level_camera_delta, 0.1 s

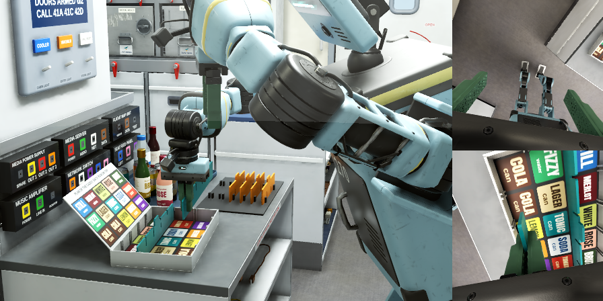R -100 516 1482, 1 100 4, -98 0 20, 3. L -26 204 1058, 0 100 0, -9 0 100, 110. Base. Camera 639, 0 25 97, 100 0 0

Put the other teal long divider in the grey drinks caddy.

R475503458501499500497 L500500500 B500500500
